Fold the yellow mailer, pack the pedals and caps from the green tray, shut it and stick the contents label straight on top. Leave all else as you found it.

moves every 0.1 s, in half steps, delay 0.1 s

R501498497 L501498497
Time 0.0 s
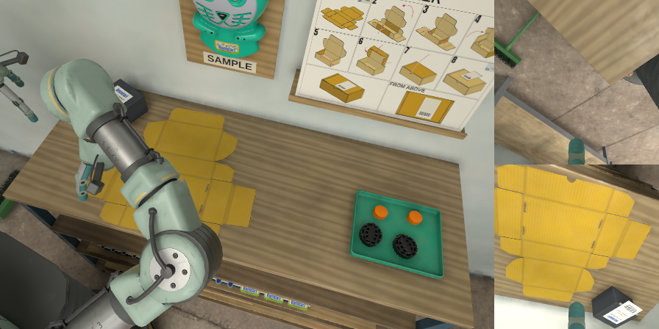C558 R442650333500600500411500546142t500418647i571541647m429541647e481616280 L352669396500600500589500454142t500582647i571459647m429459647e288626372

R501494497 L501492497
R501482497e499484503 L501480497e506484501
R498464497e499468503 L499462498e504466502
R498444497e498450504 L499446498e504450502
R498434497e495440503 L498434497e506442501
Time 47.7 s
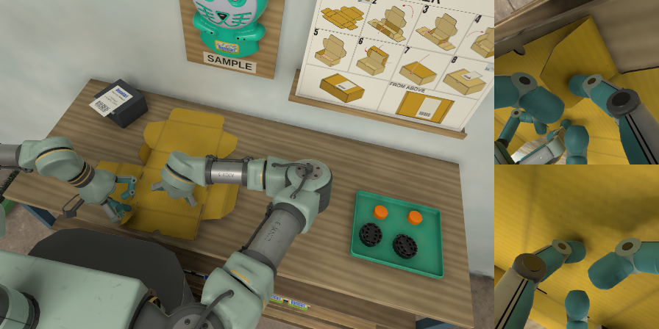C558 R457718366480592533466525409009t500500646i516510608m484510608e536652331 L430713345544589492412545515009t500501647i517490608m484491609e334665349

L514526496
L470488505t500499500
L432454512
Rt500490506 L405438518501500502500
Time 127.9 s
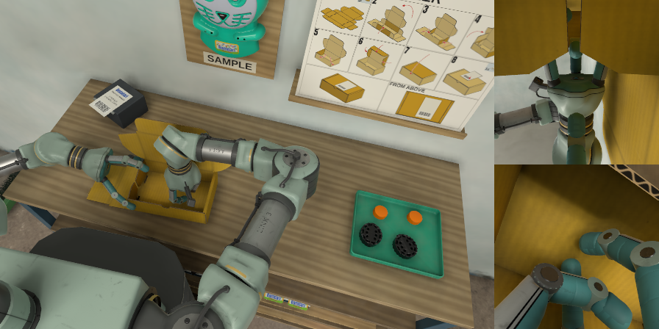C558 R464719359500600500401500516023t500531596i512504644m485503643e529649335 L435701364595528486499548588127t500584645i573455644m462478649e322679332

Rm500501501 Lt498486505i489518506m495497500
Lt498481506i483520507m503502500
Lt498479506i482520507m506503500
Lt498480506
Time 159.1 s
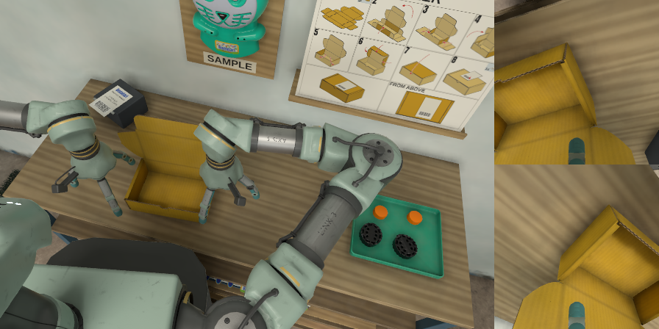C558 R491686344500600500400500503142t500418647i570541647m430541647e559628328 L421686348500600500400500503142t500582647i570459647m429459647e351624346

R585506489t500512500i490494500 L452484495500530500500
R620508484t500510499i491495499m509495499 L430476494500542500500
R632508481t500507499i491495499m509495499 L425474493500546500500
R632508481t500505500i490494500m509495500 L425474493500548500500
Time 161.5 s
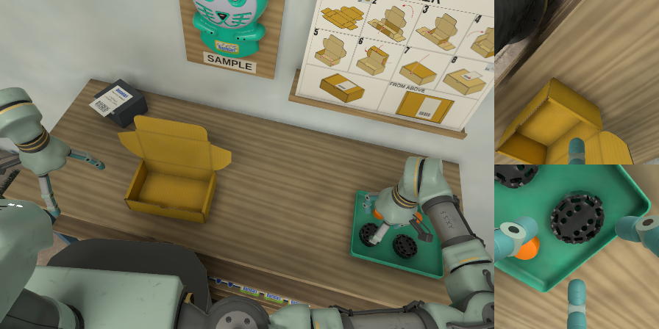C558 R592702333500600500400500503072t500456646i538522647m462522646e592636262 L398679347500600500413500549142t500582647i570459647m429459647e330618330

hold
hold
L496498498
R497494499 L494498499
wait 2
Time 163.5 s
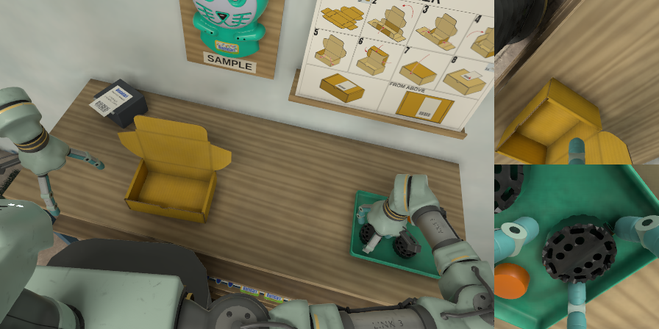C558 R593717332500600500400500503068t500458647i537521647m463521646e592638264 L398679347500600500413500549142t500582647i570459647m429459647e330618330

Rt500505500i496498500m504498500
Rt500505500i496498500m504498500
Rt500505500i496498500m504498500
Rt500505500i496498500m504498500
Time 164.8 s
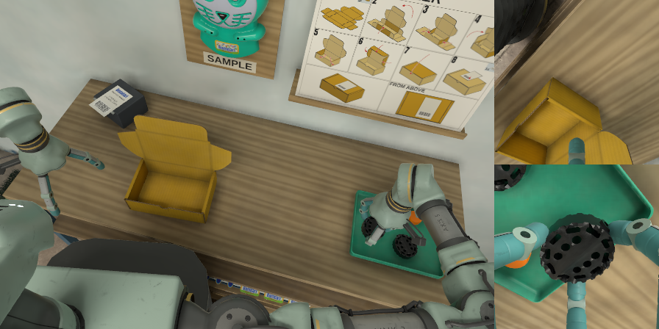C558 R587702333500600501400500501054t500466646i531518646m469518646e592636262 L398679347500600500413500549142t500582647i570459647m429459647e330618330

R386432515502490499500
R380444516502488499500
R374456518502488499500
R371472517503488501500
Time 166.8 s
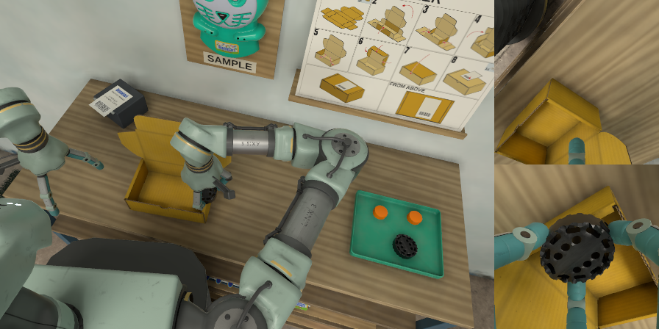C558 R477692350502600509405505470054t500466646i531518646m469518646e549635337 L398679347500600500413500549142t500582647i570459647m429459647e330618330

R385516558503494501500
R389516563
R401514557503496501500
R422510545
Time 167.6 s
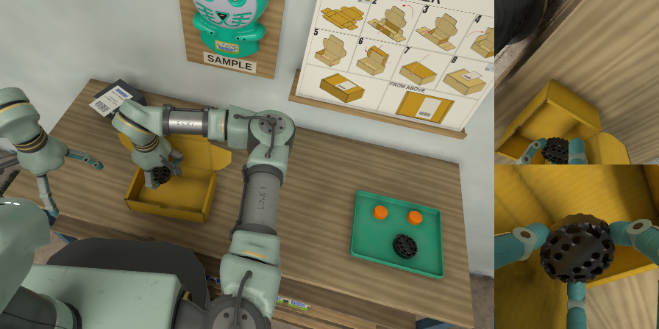C558 R448697366503599510406506466054t500466646i531518646m469518646e516637349 L397679347500600500413500549142t500582647i570459647m429459647e330618330

hold
hold
hold
hold
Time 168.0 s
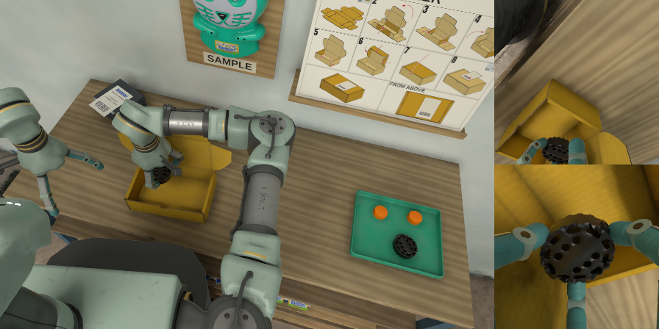C558 R448697366502599510406506466054t500466646i531518646m469518646e516637349 L397679347500600500413500549142t500582647i570459647m429459647e330618330

R505498497
hold
R505498497
hold
hold
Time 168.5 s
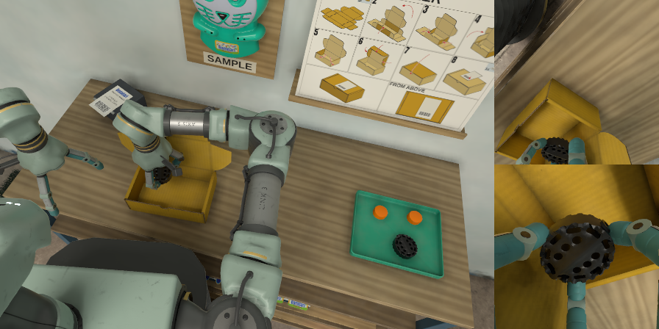C558 R449697366502599510406506466054t500466646i531518646m469518646e517637349 L398679347500600500413500549142t500582647i570459647m429459647e330618330

R503540498
R503580498
R503600498
R502580499
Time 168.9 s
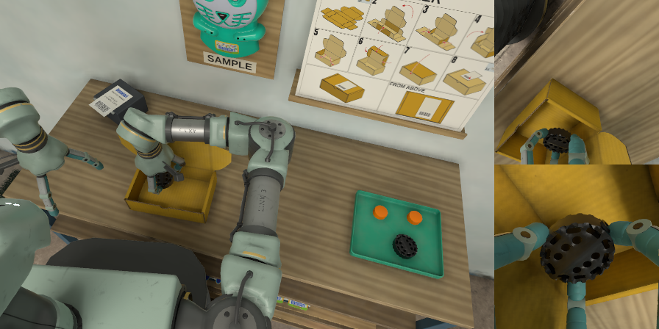C558 R449706366502599510406506466054t500466646i531518646m469518646e517641349 L397679347500600500413500549142t500582647i570459647m429459647e330618330

R501554497
R501536497
R501520497
hold
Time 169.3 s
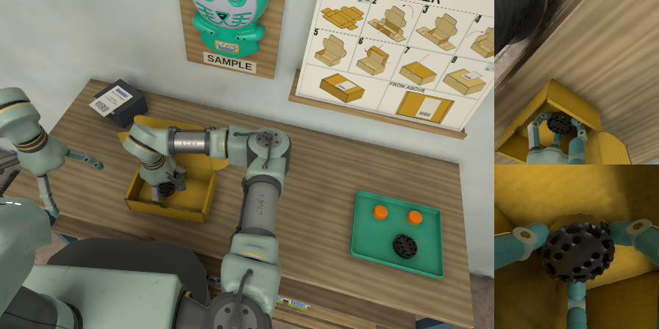C558 R449716366502599510406506466054t500466646i531518646m469518646e516650348 L397679347500600500413500549142t500582647i570459647m429459647e330618330

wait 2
Rt500507499i491494498m509495498
Rt500502499i497498499m503498499
Rt500499500i501500500m499500500
Rt500498500i502501500m498501500
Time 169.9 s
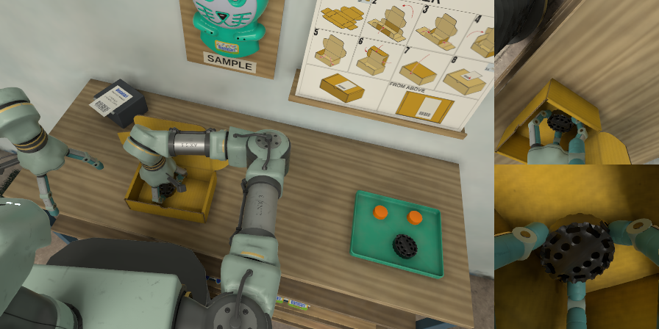C558 R449717366502599510406506466056t500465646i532518646m468518646e516651348 L397679347500600500413500549142t500582647i570459647m429459647e330618330

Rt500497500i502502500m498502500
hold
Rt500498500i501501500m499501500
Rt500498500
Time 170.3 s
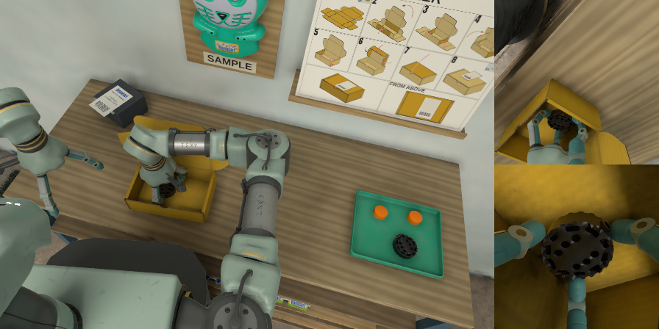C558 R449717366502599510406506466062t500462646i534520646m466520646e516650348 L397679347500600500413500549142t500582647i570459647m429459647e330618330

R503494498
R503472498
R502442499
R501406497
R507388493
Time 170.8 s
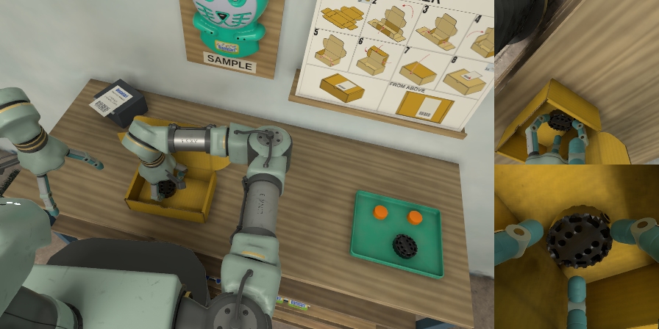C558 R449709366502599511406506466063t500461646i534520646m466520646e517645348 L398679347500600500413500549142t500582647i570459647m429459647e330618330

R539404475
R577438454
R605466438
R615476432
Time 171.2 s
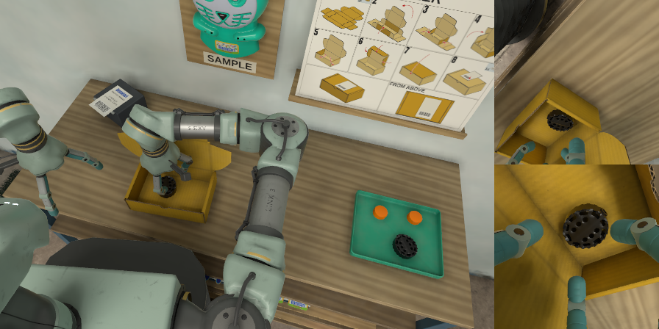C558 R456696361502599511406506466063t500461646i534520646m466520646e523637348 L397679347500600500413500549142t500582647i570459647m429459647e330618330

R615476432
R616478436
R621484448497500499500
R627492462496502500500
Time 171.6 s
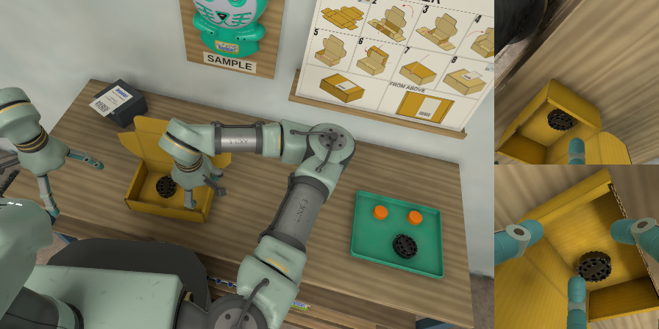C558 R480692349502599511406505466063t500461646i534520646m466520646e548634337 L398679347500600500413500549142t500582647i570459647m429459647e329618330

R631498472
R632498473496502500500
R632498473
R632498473497502499500
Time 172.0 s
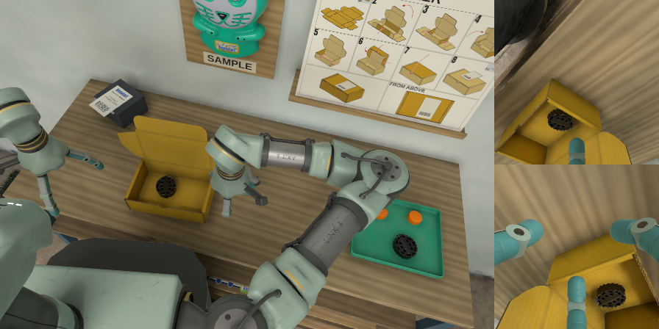C558 R503692345501600508406504467063t500461646i534520646m466520646e569634319 L398679347500600500413500549142t500582647i570459647m429459647e329618330

R630498474497502499500
R630498474497502499500
R630496474496502500500
R630498474
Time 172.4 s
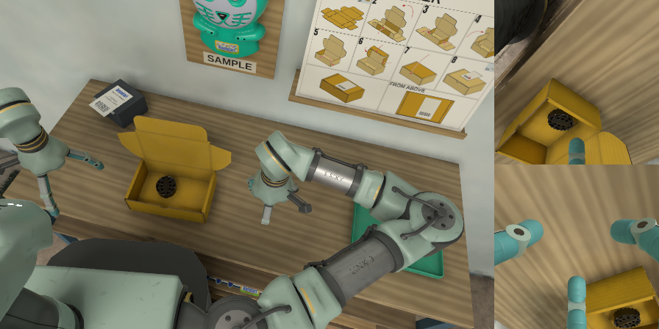C558 R523692341501600507405503468063t500461646i534520646m466520646e581634303 L398679347500600500413500549142t500582647i570459647m429459647e330618330

R630498474497502499500
R630498474497502499500
R629498476497502499500
R629496476497502499500
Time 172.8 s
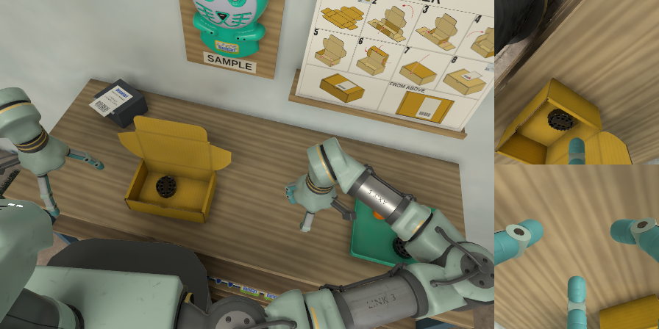C558 R546692337500600505405502469063t500461646i534520646m466520646e589634281 L398679347500600500413500549142t500582647i570459647m429459647e330618330

R629498476497502499500
R630496474
R629498473497502499500
R629498473
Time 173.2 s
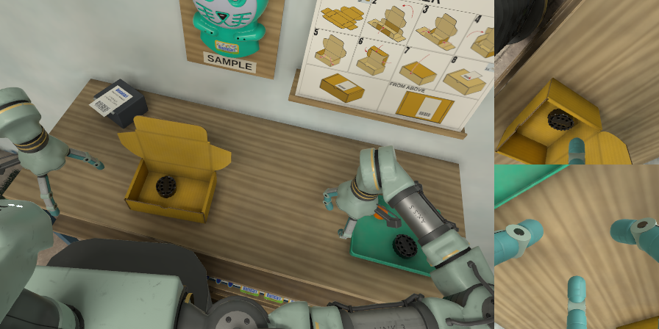C558 R572692332500600503405501470063t500461646i534520646m466520646e592635262 L398679347500600500413500549142t500582647i570459647m429459647e330618330

R628504474496502498500
R626512475
R624524476497502499500
R623532477
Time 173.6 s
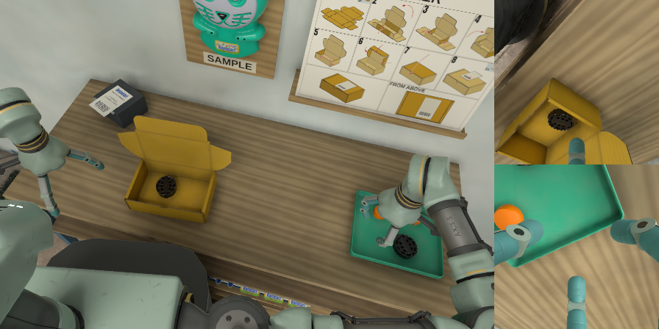C558 R592694328500600501404500470063t500461646i534520646m466520646e592635257 L398679347500600500413500549142t500582647i570459647m429459647e330618330

R620538476
R609536478499500498500
R575522484
hold
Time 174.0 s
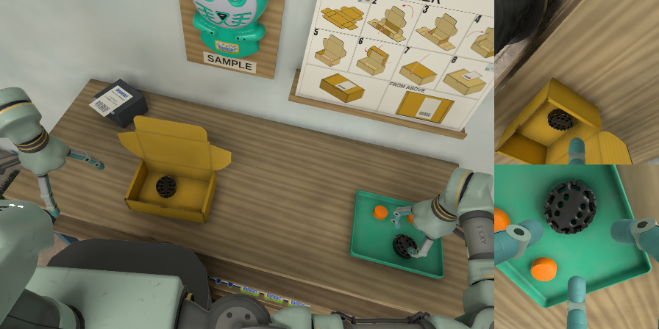C558 R615701324499600500404499471063t500461646i534520646m466520646e592636258 L398679347500600500413500549142t500582647i570459647m429459647e330618330

R505498497
hold
hold
hold
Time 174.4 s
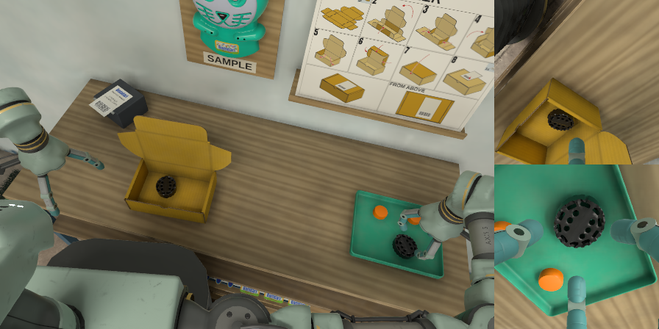C558 R616701324500600500404500471063t500461646i534520646m466520646e592636258 L398679347500600500413500549142t500582647i570459647m429459647e329618330

hold
hold
R494496499
hold
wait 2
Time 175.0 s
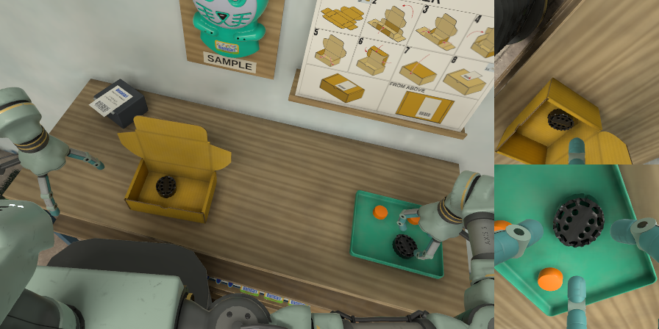C558 R615701324500600500404500471063t500461646i534520646m466520646e592636258 L398679347500600500413500549142t500582647i570459647m429459647e330618330

R499534498t500495500i504502500m496502500
R496568498
R496586498
R496570498
R499544498
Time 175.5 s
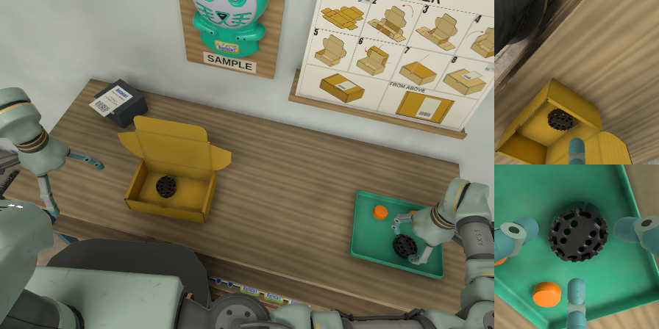C558 R615711324500600500404500471070t500456646i537522646m463521646e592637259 L398679347500600500413500549142t500582647i570459647m429459647e330618330

R498522497
hold
hold
R499496498
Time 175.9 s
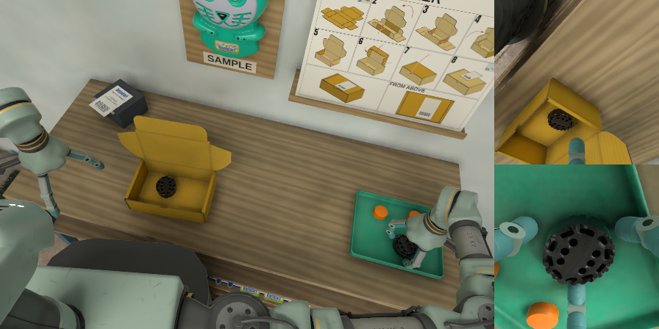C558 R615717324500600500404500471071t500456646i538522646m463522646e592638260 L398679347500600500413500549142t500582647i570459647m429459647e330618330

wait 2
Rt500504500i497498500m503498500
Rt500505500i496497500m504498500
hold
Rt500504500i496498500m504498500
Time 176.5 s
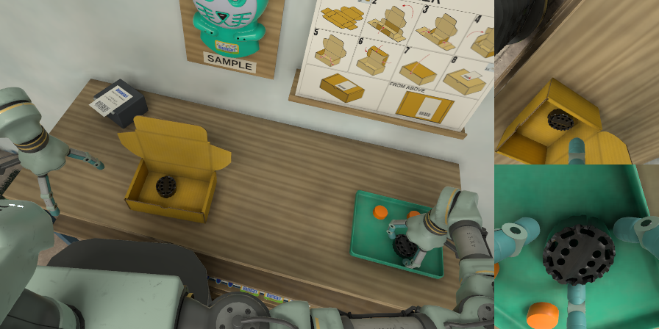C558 R615717324500600500404500471066t500459646i536521646m464520646e592638260 L398679347500600500413500549142t500582647i570459647m429459647e330618330

Rt500504500i496498500m504498500
Rt500504500i496498500m504498500
Rt500504500i496498500m504498500
Rt500500501i499500500m501500500
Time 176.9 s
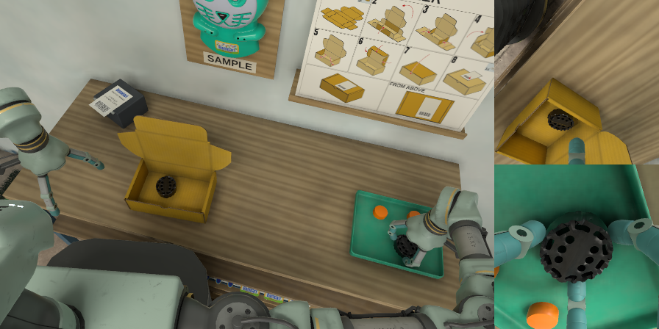C558 R615717324500600500404500471058t500463646i532518647m468518646e592638260 L398679347500600500413500549142t500582647i570459647m429459647e330618330

Rt500503500i494497499m505497499
Rt500507498i490494497m510494497
R499492498t500510497i487492496m513492496
R499468498m512493496
R493438500
R470410505500496500500
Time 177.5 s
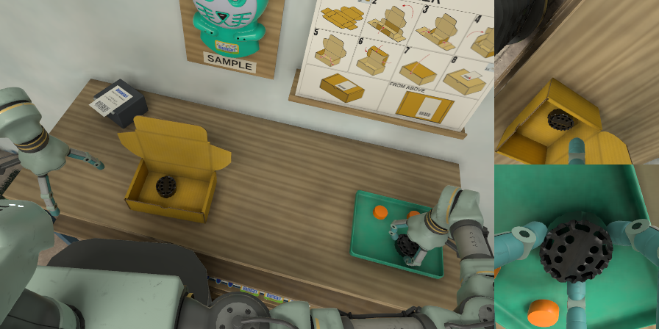C558 R615713324500600500404500471054t500465646i531518646m470517646e592637259 L398679347500600500413500549142t500582647i570459647m429459647e330618330

R440400507500490500500
R411408513500480500500m512494497
R395424517500472500500
R382440520500466500500
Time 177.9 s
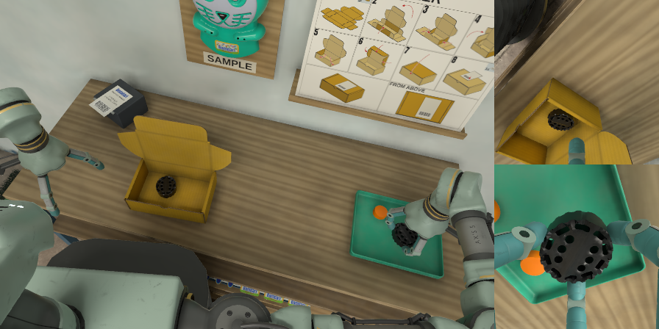C558 R603698326500600501408500462054t500465646i531517646m470517646e592635256 L398679347500600500413500549142t500582647i570459647m429459647e330618330

R379450522498464501500
R374464521498468501500
R372480522498470501500
R367492522500474500500
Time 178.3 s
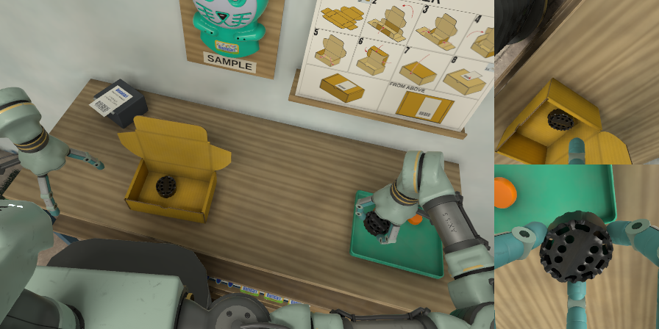C558 R581691330500600500417500444054t500465646i531517646m470517646e592635261 L398679347500600500413500549142t500582647i570459647m429459647e330618330

R367496522500474500500
R366498523500474500500e493500575 Le501502502
R367500522499474503500
R367498522499476503500
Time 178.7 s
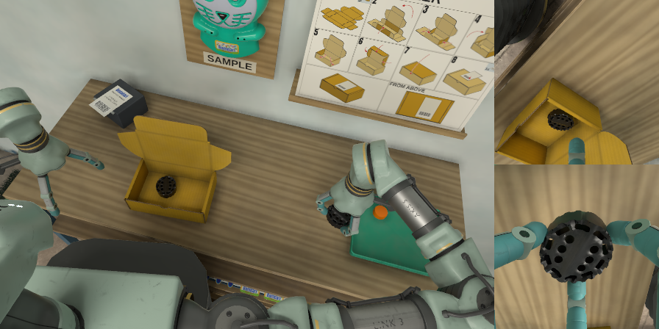C558 R561691334501600500426501433054t500465646i531517646m470517646e591636269 L398679347500600500413500549142t500582647i570459647m429459647e330618330

R367498522501476502500
R366498520500476500500
R367500522500474500500
R367500522500474500500
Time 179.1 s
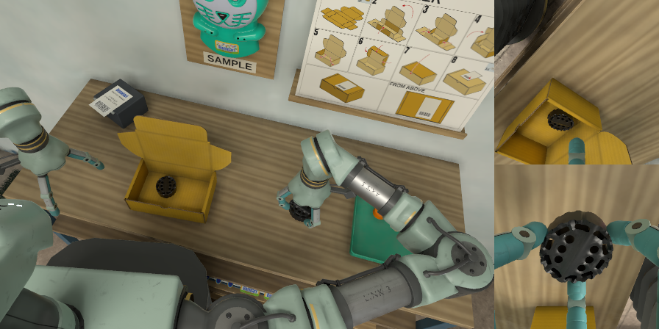C558 R535691339501600500438500421054t500465646i531517646m470517646e586636291 L398679347500600500413500549142t500582647i570459647m429459647e330618330

R367500522501474502500
R367498522501476502500
R367498522499476503500e418504621
R367498522498474501500e413500617
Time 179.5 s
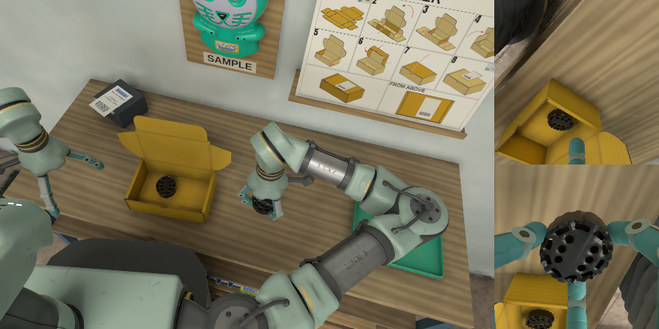C558 R514692343500600500449500414054t500465646i531517646m470517646e578638307 L398679347500600500413500549142t500582647i570459647m429459647e330618330

R369500521500474500500
R369502521500474500500
R370500523501476502500
R371504527501476502500
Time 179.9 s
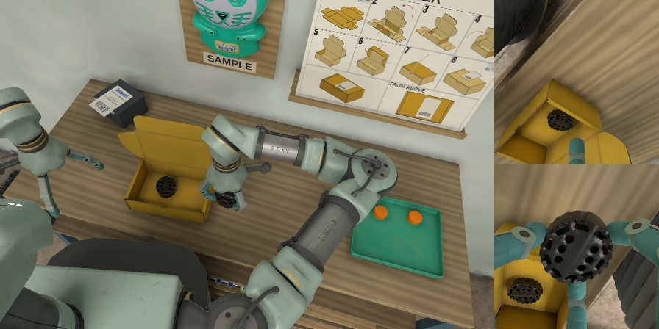C558 R491692347501600500464500407054t500465646i531517646m470517646e561638327 L398679347500600500413500549142t500582647i570459647m429459647e330619330

R374514530501476502500
R378524535501476502500
R388530535501476502500
R423524527
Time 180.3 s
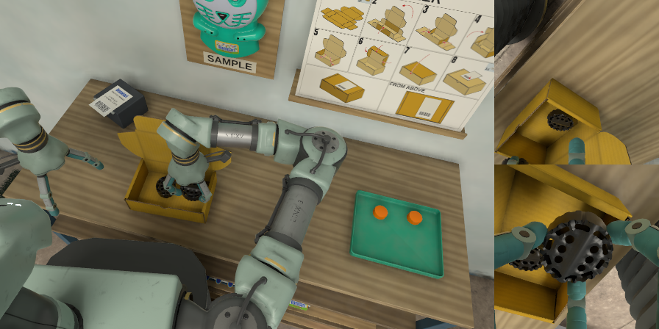C558 R469695353500600500478500403054t500465646i531517646m470517646e541639341 L398679347500600500413500549142t500582647i570459647m429459647e330618330

R461512513
hold
hold
hold
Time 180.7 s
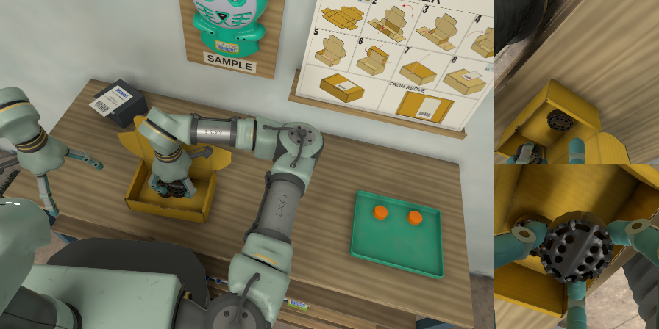C558 R461698355500600500483500402054t500465646i531517646m470517646e531641345 L397679347500600500413500549142t500582647i570459647m429459647e330618330

hold
R502498499
R502498499500498500500
hold
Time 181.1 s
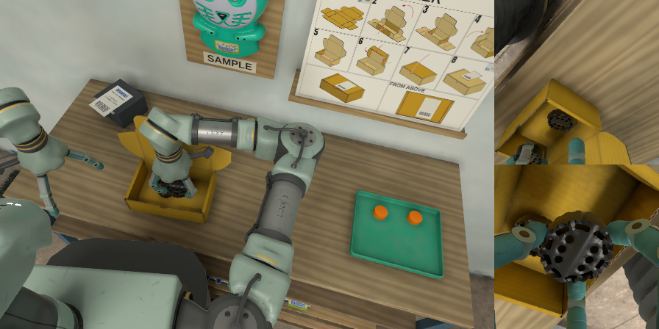C558 R461698355500600500482500402054t500465646i531517646m470517646e531641345 L398679347500600500413500549142t500582647i570459647m429459647e330618330

R503520498
R502560496
R502590496
R502590499
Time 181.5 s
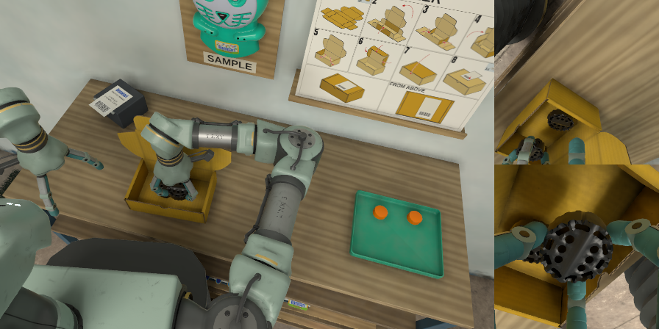C558 R461706355500600500483500401054t500465646i531517646m470517646e531646345 L397679347500600500413500549142t500582647i570459647m429459647e329618330

R502568499
R501546497
R501528497
hold
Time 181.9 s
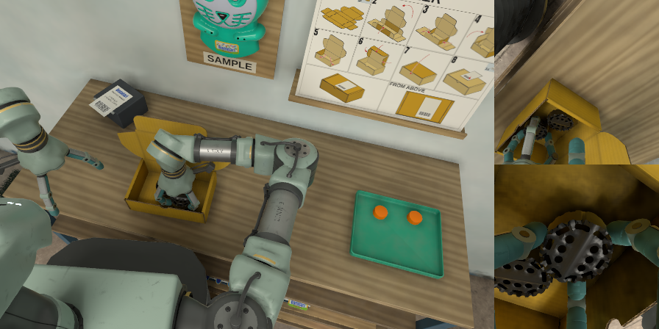C558 R461716355500600500483500401054t500465646i531517646m470517646e531652344 L398679347500600500413500549142t500582647i570459647m429459647e330618330

hold
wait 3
R503498498
R505498497
hold
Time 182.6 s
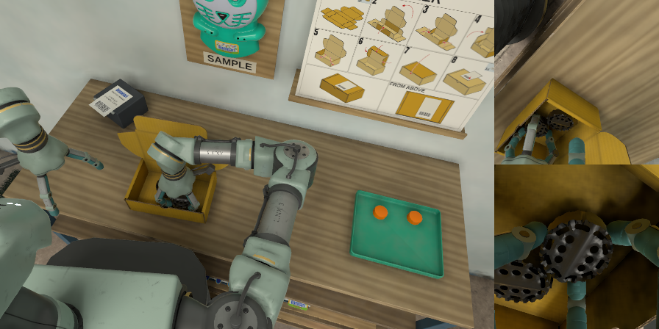C558 R461717355500600500483500401054t500465646i531517646m470517646e531653344 L397679347500600500413500549142t500582647i570459647m429459647e330618330

hold
hold
Rt500507498i490495497m508495498
Rt500502499i497498499m503498499
Rt500499500i501500500m499500500
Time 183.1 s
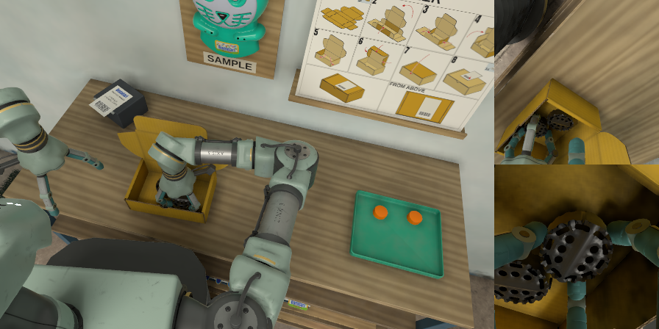C558 R462717355500600500483500401055t500465646i531518646m469517646e531654343 L398679347500600500413500549142t500582647i570459647m429459647e330618330

Rt500498500i502501500m498501500
Rt500497500i503501500m498502500
Ri502501500
R502492499m499501500
R502470499
R502442499i500501500m499500500
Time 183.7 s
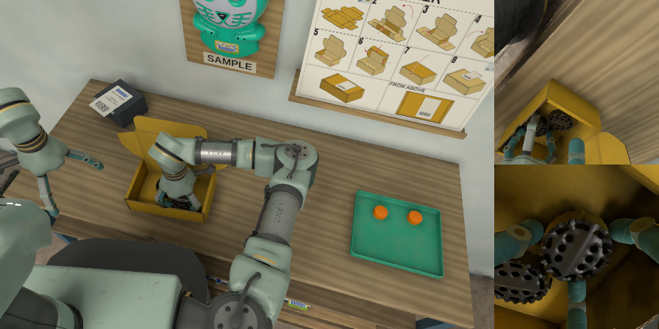C558 R462717355500600500483500401062t500461646i534519647m467519646e531653344 L398679347500600500413500549142t500582647i570459647m429459647e330618330

R502408499
R507388493
R540396482
R577422468
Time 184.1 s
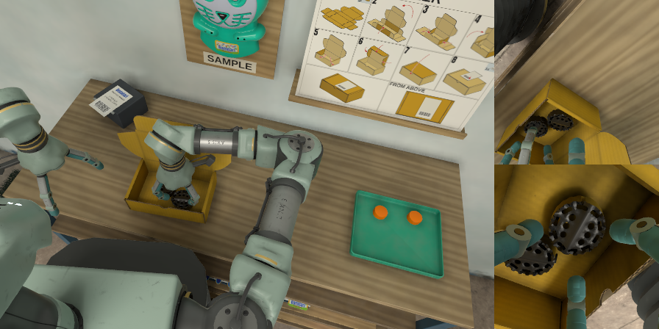C558 R462701355500600500483500401062t500461646i534520647m466519646e533641344 L397679347500600500413500549142t500582647i570459647m429459647e330618330

R611450463499506498500
R623466467500512500500
R631480479500522500500
R630490489500530500500
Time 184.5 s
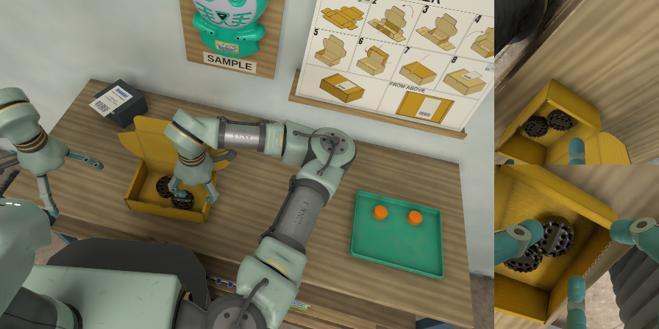C558 R478693350500600500480500402062t500461646i534520647m466519646e547637338 L398679347500600500413500549142t500582647i570459647m429459647e330618330

R633496497499536498500
R634498498499538498500
R634498498499538498500
R634498498500536500500
